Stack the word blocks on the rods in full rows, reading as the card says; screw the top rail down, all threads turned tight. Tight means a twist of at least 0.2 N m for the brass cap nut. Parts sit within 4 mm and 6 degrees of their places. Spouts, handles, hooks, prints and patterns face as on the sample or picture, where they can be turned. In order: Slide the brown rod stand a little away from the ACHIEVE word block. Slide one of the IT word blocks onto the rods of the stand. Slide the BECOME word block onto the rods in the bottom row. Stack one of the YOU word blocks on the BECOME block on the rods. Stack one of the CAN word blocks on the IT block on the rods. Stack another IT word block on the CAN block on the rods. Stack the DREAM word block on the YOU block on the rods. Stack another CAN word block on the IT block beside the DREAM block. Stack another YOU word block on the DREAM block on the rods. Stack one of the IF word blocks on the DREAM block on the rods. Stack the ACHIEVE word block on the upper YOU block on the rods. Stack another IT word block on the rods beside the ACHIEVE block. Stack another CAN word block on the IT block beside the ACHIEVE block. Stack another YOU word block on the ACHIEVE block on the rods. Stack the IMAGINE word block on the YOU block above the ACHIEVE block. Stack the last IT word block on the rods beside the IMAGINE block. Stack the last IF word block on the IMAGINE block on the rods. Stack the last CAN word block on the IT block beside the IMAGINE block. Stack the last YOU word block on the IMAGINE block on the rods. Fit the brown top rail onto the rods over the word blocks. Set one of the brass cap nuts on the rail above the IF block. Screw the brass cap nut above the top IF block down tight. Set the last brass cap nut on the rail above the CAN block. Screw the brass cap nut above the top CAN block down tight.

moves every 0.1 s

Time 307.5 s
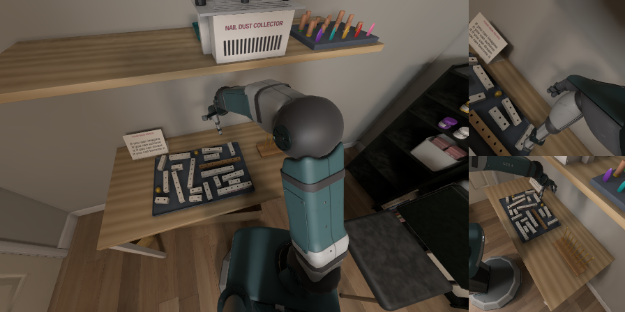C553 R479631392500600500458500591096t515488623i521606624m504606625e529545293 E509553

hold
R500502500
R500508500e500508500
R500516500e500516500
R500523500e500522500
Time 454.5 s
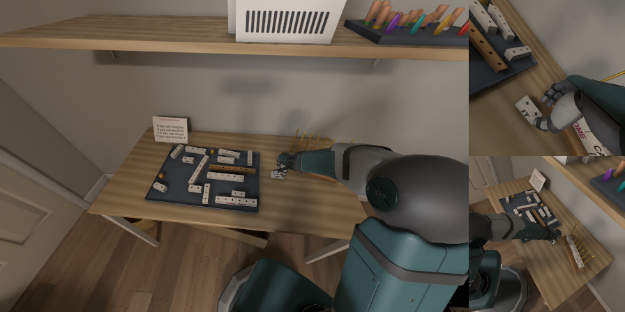C549 R559658362508600500497500600035t515522624i524572625m506572625e556544270 E535549

hold
R501502500500504503500
R502505499500509506500
R502509498500511508500
R502511498500510507500
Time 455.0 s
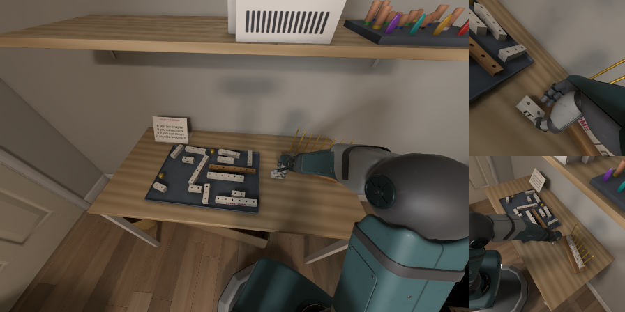C549 R560661362499600500509500600035t515522624i524572625m506572625e556545271 E535549

R502513498500506504500
R501513499500503502500
R500509500
R500506500
hold
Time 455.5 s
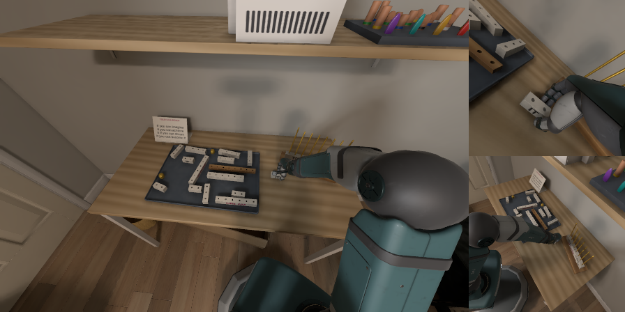C549 R560666361497600500513501599035t515522624i524572625m506572625e557547274 E535549

hold
hold
Rt500504500i500495500m500495500
hold
Rt500504500i500495500m500495500
Rt500504500i500495500m500495500
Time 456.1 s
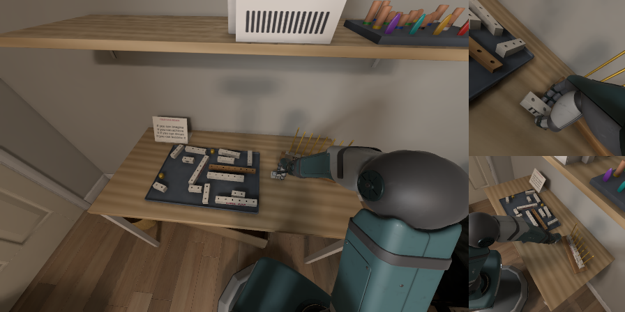C549 R560666361497600500513501599025t515526624i524566625m506567625e557547274 E535549

Ri500495500m500495500
Rt500503500i500495500m500495500
Rt500501500i500499500m500499500
Rt501505499i499498499m500499499
Rt501509498i499497499m500497498
Rt501511497i499496498m500496498
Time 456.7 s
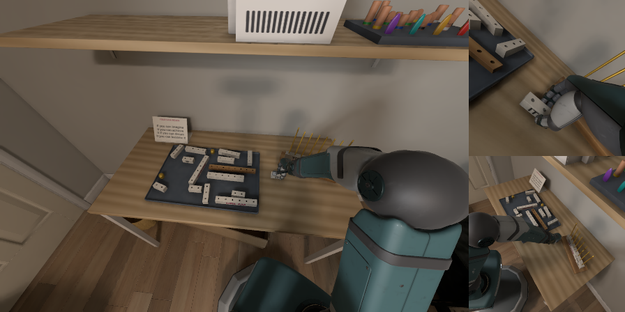C549 R560666361497600500513501599021t515527624i524563625m506564625e557547274 E535549

hold
Ri499494498m500495498
hold
hold
R501491500
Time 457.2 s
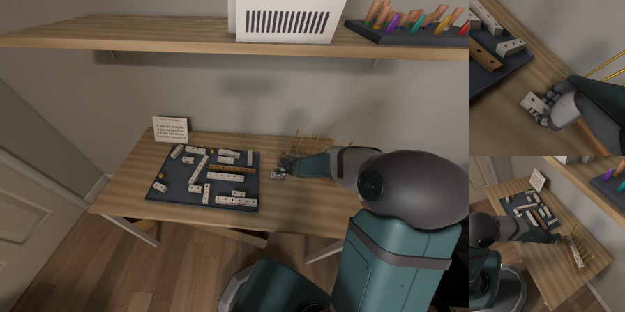C549 R560666361497600500513501599020t515529624i523563625m507563625e557547274 E535549

R503481501
R508468501500501500500
R514458502500502500500
R517451502500502499500
R519448503500502499500
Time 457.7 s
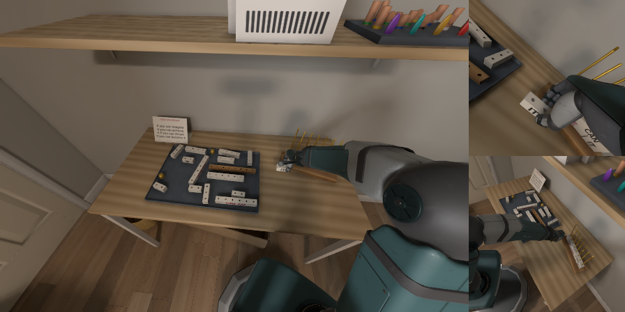C549 R565648362497600500515500599020t515528624i523563625m507563625e557542264 E535549

R519448503500503499500
R520447503500503499500
R520448502500503499500
R519450502
R519456502500502499500
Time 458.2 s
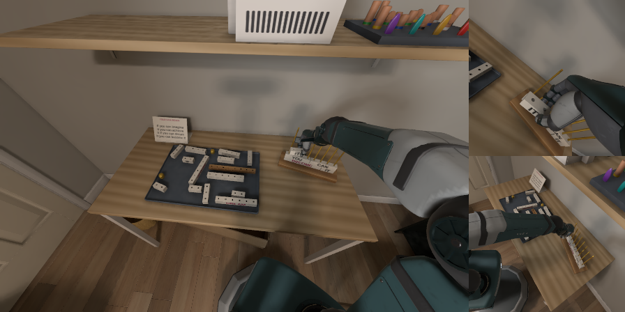C549 R574621363499600500520500598020t515528624i523563625m507563625e558537253 E535549

R519462502499503499500
R522469502500503499500
R527475502500504499500
R535479503500504498500
R542481503499505498500
